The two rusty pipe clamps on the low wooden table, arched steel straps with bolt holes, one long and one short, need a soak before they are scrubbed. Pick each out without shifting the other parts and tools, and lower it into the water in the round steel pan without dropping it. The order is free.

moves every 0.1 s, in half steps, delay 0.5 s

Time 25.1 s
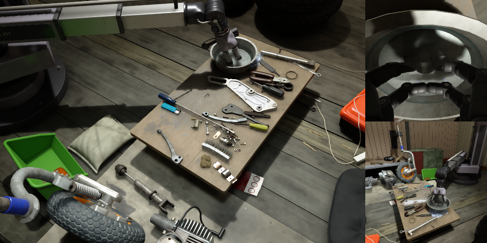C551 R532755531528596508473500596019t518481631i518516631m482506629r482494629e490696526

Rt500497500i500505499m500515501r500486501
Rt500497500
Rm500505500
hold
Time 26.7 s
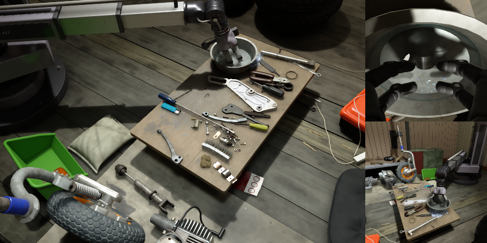C551 R532753531528596508473500596027t518478631i518521630m482522630r482479631e490695526

R500478500e504478502
hold
hold
hold
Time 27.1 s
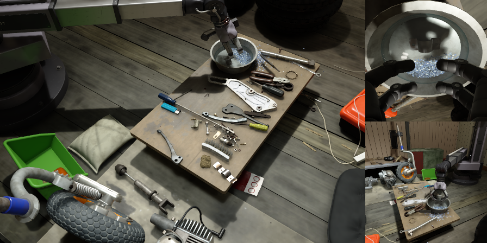C551 R532744531529595508473500596027t518478631i518521630m482522630r482479631e490685526

hold
hold
hold
hold
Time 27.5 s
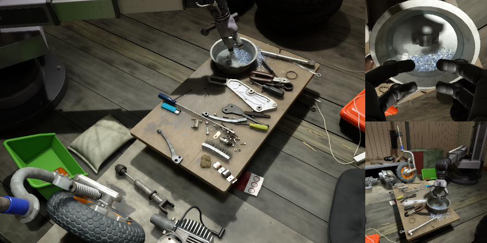C551 R532739531528596508473500596027t518478631i518521630m482522630r482479631e490680526

hold
hold
hold
hold
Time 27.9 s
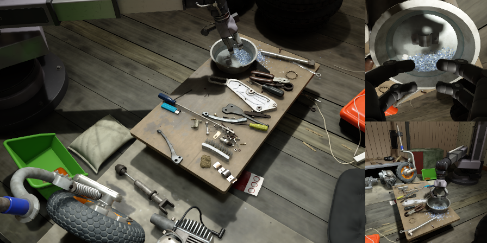C551 R532739531528596508473500596027t518478631i518521630m482522630r482479631e490680526

hold
hold
hold
hold
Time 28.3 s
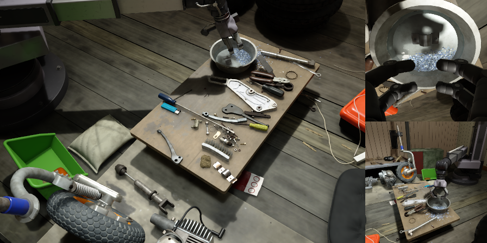C551 R532739531528596508473500596027t518478631i518521630m482522630r482479631e490680526

hold
hold
hold
hold
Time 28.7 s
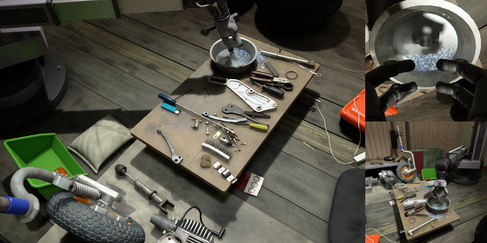C551 R532739531528596508473500596027t518478631i518521630m482522630r482479631e490680526

hold
hold
hold
hold
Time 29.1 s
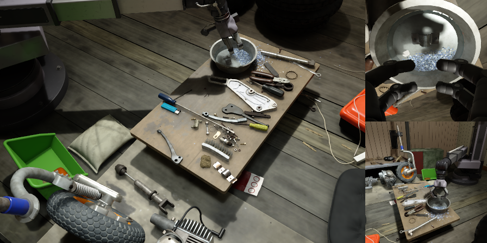C551 R532739531528596508473500596027t518478631i518521630m482522630r482479631e490680526

hold
hold
hold
hold
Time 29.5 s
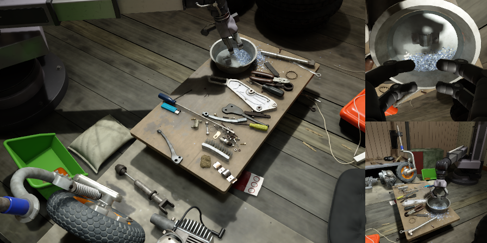C551 R532739531528596508473500596027t518478631i518521630m482522630r482479631e490680526

hold
hold
hold
hold
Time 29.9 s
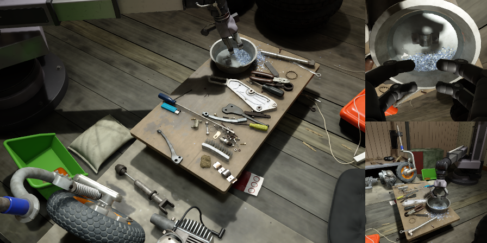C551 R532739531528596508473500596027t518478631i518521630m482522630r482479631e490680526

hold
hold
hold
hold
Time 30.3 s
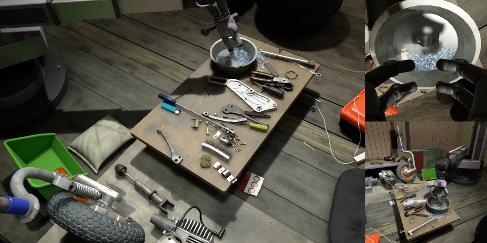C551 R532739531528596508473500596027t518478631i518521630m482522630r482479631e490680526

hold
hold
hold
hold
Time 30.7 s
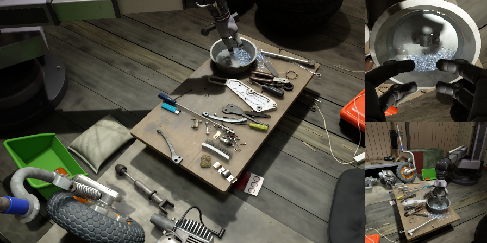C551 R532739531528596508473500596027t518478631i518521630m482522630r482479631e490680526

hold
hold
hold
hold
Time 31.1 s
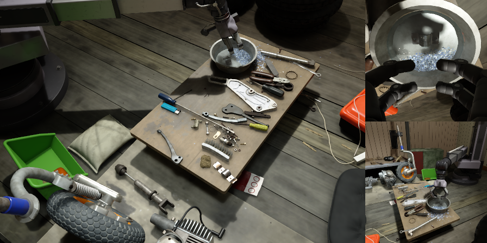C551 R532739531528596508473500596027t518478631i518521630m482522630r482479631e490680526

hold
hold
hold
hold
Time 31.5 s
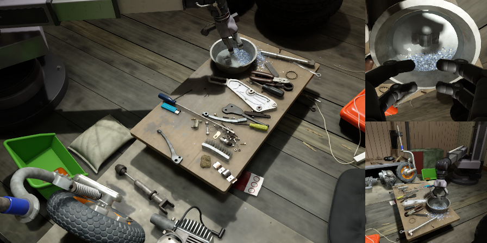C551 R532739531528596508473500596027t518478631i518521630m482522630r482479631e490680526

hold
hold
hold
hold
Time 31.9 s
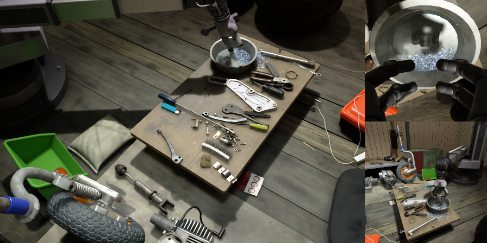C551 R532739531528596508473500596027t518478631i518521630m482522630r482479631e490680526

hold
hold
hold
hold
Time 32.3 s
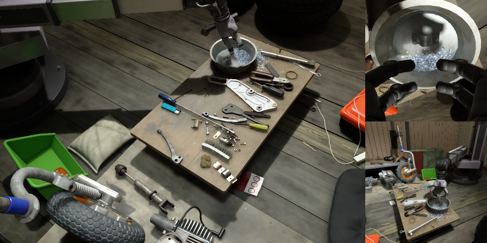C551 R532739531528596508473500596027t518478631i518521630m482522630r482479631e490680526

hold
hold
hold
hold
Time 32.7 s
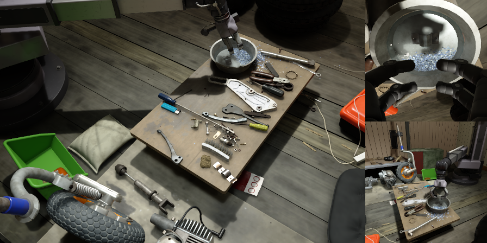C551 R532739531528596508473500596027t518478631i518521630m482522630r482479631e490680526

hold
hold
hold
hold
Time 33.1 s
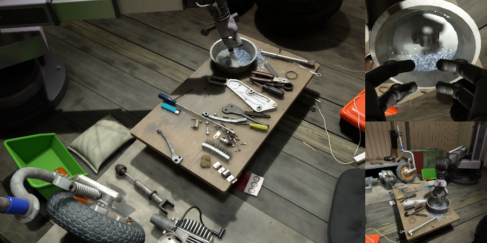C551 R532739531528596508473500596027t518478631i518521630m482522630r482479631e490680526

hold
hold
hold
hold
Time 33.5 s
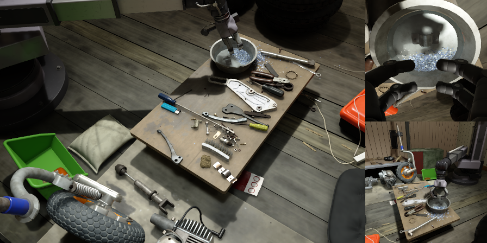C551 R532739531528596508473500596027t518478631i518521630m482522630r482479631e490680526

hold
hold
R500500488500506500500t500498500i500502500m500502500r500498500
R498500474500514500500
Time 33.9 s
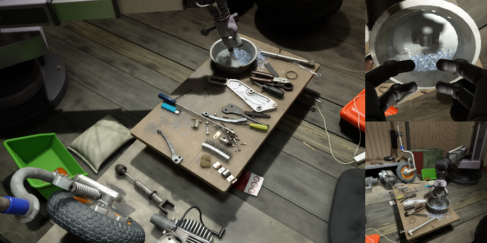C551 R532739531528596508473500596027t518478631i518521630m482522630r482479631e490680526

R497500460501522498500
R496500448501530498500
R496500441500534500500
R495500434498538499500
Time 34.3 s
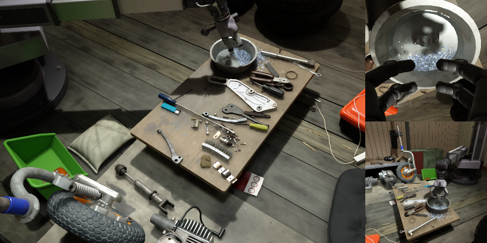C551 R532739531528596508473500596027t518478631i518521630m482522630r482479631e490680526

R494500431499538497500
R494500431499538497500
R495498434500538500500
R494498435500538500500
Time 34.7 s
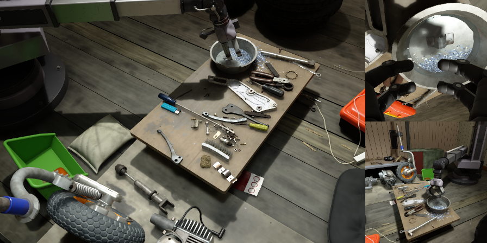C551 R532739522529595504489500599031t518476631i518523630m482523631r482477631e489680521

R493498433498538499500
R493500433498538499500
R492500434498538499500
R491500433498540499500
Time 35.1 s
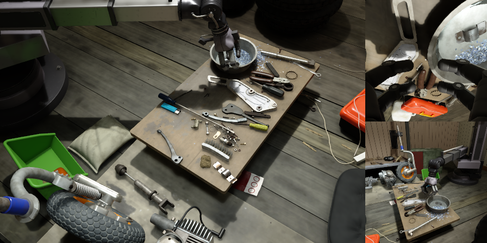C551 R531739505530595494521500598031t518476631i518523630m482523631r482477631e487680512

R491500433498538499500
R491500433498538499500
R491500433498540499500
R492500436498538499500
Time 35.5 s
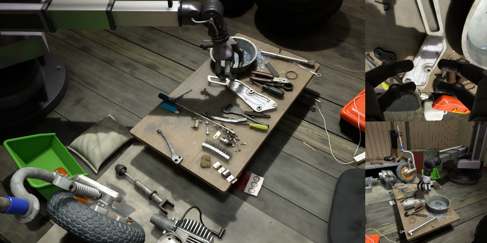C551 R529738490527595485548500588031t518476631i518523630m482523631r482477631e488680504

R491500433498538499500
R490500435498538499500
R489498437498538499500
R490498435498538499500
